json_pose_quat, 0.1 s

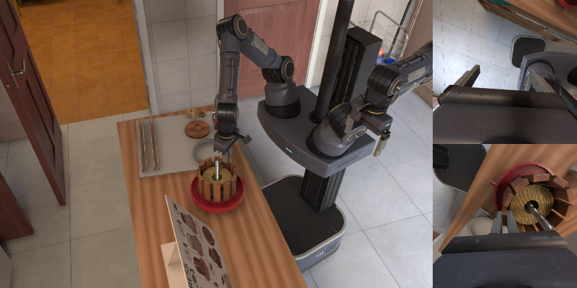R 447 4 156, -1 0 -100, 89 46 0, 10. L 180 360 404, 0 0 -100, 0 -100 0, 110. Base. Camera 1014 874 1233, -37 -62 -69, -85 52 0
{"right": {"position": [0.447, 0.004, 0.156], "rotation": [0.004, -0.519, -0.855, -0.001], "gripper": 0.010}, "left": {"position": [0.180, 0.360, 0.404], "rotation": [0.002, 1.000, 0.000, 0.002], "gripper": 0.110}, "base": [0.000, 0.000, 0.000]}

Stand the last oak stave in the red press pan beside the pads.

{"right": {"position": [0.447, 0.004, 0.150], "gripper": 0.000}}
